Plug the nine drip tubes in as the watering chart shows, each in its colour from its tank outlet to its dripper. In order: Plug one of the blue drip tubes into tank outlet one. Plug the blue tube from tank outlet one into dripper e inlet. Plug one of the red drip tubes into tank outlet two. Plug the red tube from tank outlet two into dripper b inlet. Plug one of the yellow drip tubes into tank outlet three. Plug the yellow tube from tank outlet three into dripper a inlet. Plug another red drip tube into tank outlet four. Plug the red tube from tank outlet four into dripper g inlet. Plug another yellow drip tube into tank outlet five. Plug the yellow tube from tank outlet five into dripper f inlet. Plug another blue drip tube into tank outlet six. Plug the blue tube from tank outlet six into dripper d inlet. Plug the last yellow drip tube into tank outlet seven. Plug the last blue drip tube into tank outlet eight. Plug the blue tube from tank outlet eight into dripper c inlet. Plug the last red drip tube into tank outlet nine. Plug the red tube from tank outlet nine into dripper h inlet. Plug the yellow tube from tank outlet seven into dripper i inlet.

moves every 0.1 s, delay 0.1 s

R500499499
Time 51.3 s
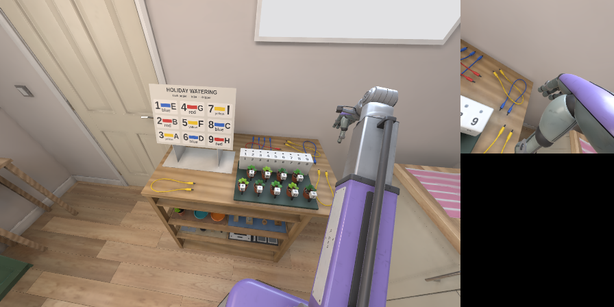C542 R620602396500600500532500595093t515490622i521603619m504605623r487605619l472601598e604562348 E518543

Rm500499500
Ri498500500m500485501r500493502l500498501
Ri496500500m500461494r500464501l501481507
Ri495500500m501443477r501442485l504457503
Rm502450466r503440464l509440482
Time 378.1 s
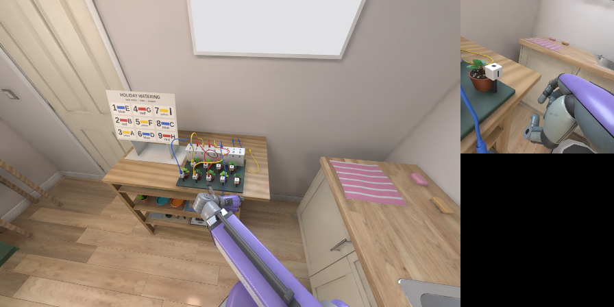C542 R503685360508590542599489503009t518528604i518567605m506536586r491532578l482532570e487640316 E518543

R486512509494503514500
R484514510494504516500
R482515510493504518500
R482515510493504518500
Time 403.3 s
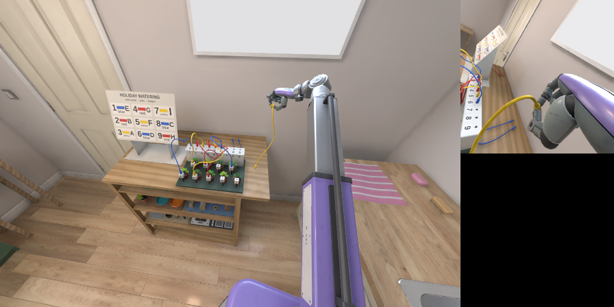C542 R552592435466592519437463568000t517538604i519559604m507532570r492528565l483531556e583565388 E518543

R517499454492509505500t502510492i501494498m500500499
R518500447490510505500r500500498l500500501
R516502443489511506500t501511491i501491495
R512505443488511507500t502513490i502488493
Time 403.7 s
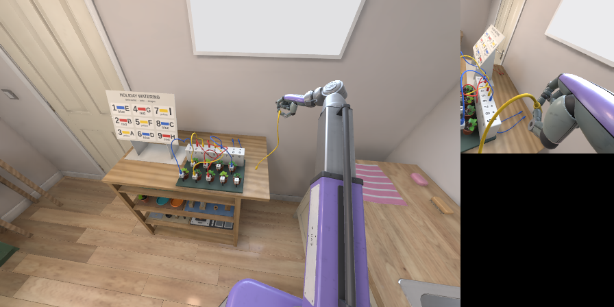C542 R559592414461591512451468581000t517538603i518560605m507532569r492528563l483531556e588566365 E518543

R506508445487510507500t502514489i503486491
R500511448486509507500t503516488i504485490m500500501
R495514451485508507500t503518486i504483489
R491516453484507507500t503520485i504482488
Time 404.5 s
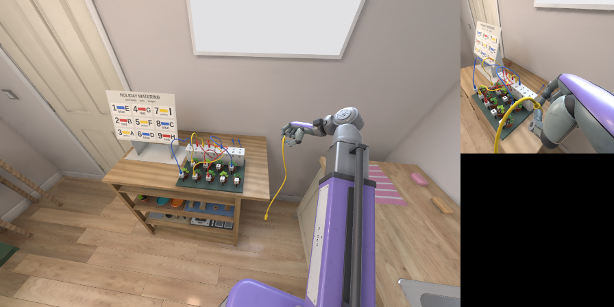C542 R552606377444582488475497597000t517538603i519560604m507532570r492528563l483531556e582577335 E518543

R476538483488502505500
R477537493491501504500
R481531505492501503500
R485524516493501502500
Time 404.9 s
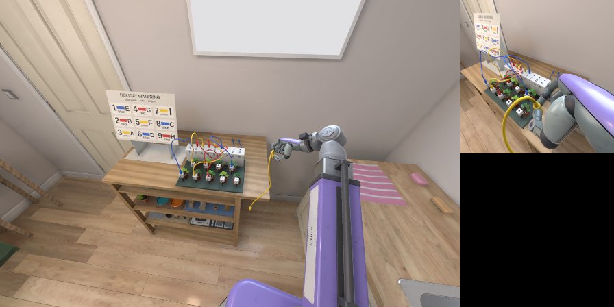C542 R543620373439576478477510597000t517538603i519560604m507532570r492528563l483531556e576589334 E518543

R488522525495501502500
R488523531496501502500
R487524536
R487524541
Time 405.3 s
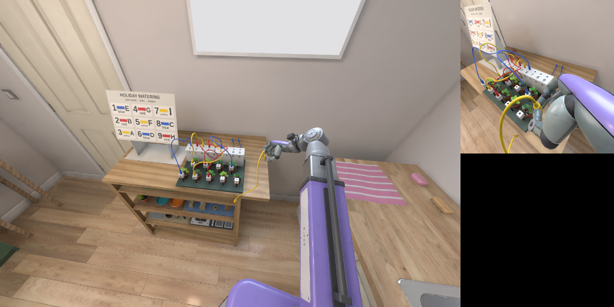C542 R537629385437573474478515596000t517538603i519560604m507532570r492528563l483531556e572596347 E518543

R487521547501501501500
R487518551501501502500
R485515550500501502500
R483515547
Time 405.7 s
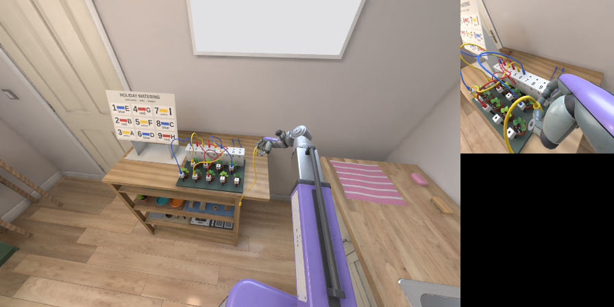C542 R531638404435572473478516596000t517538603i519560604m507532570r492528563l483531556e569603366 E518543

R480515542501501501500
R477517539501501502500
R474517535
R472518533
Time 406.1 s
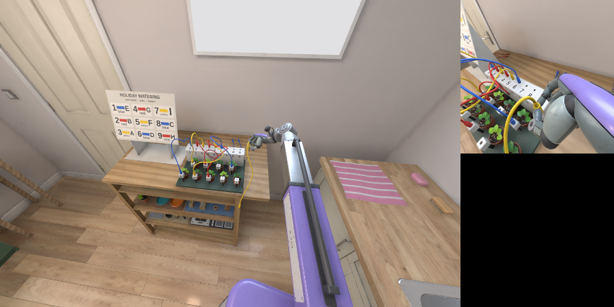C542 R524644419434570473478515596000t517538603i519560604m507532570r492528563l483531556e564608378 E518543

R470518531500501501500
R472517527
R477513520
R483509514
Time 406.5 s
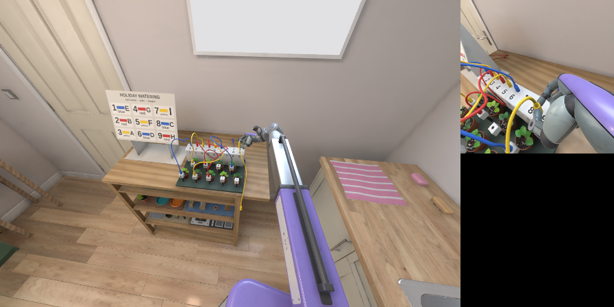C542 R511652432433569473478516596000t517538603i519560604m507532570r492528563l483531556e553616393 E518543

R486507510
R487506509t503516488i503485491m500500499
R488505508t502512491i502489494l501500499
R490504506t502509493i501492496l501500500
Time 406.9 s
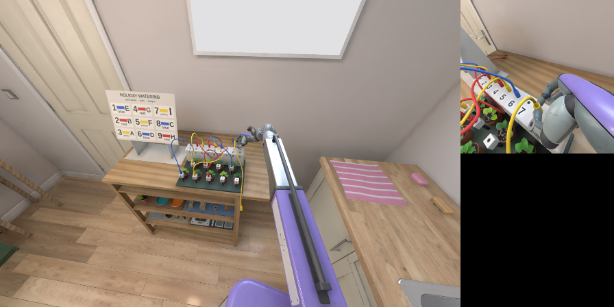C542 R506655435433570474478515596000t517538603i519560605m507532569r492528563l483531556e549618396 E518543

R494502503
Rt502509494l500500501
hold
hold
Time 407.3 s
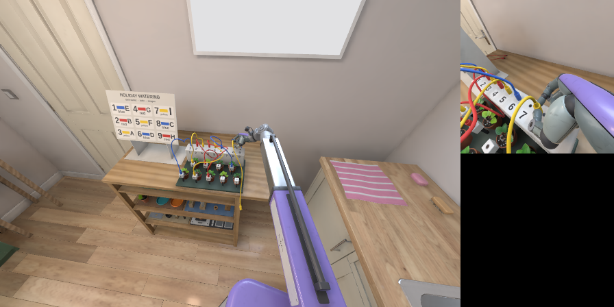C542 R504656437433570474478515596000t517538603i519560605m507532569r492528563l483531555e546619398 E518543

hold
hold
R501498500
hold
R501498499
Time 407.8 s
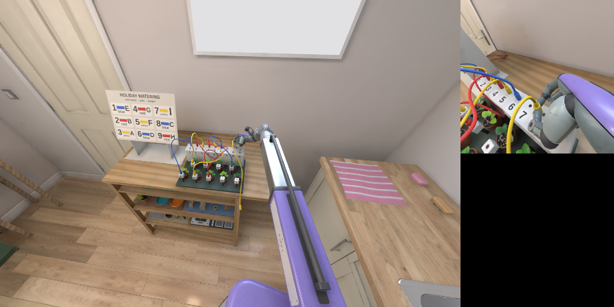C542 R504656437433570474478515596000t517538603i519560605m507532569r492528563l483531556e546619398 E518543

hold
hold
hold
hold
R489502503500496502500
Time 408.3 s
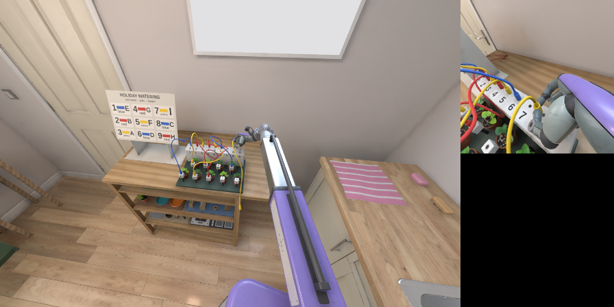C542 R504656437433570474478515596000t517538603i519560605m507532569r492528563l483531556e546619398 E518543

R478505507500493503500
R475507509500494502500
R480506506
R490505502
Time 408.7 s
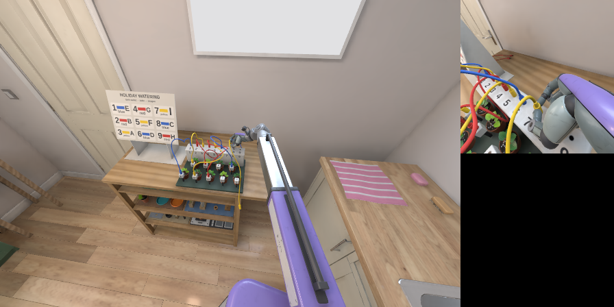C542 R497658440433568470472515595000t517538603i519560605m507532569r492528563l483531556e542622403 E518543

R497504499
R500503499
R500502499
R501502499
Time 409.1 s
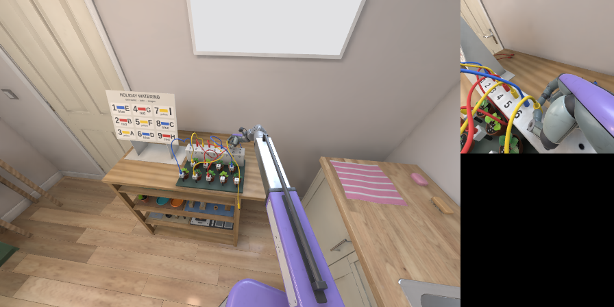C542 R495660440433568469471515595000t517538603i519560605m507532569r492528563l483531556e540624404 E518543

R501502498
hold
Rt501511493i502490494m500500501l501500501
Rt502513492i503488493
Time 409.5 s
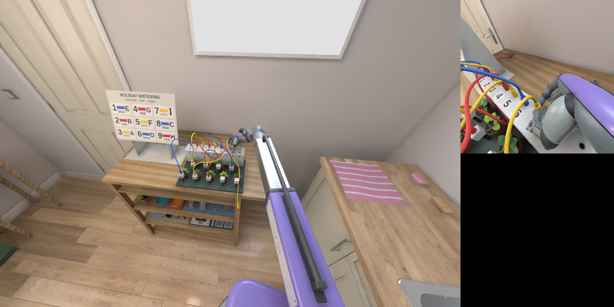C542 R495661440433568469472515595000t517537603i519560604m507532569r492528563l483531556e540625404 E518543

Rt502515490i503486491
Rt502517489i501484489
Rt503519487i499483488
Rt504520486i502482487
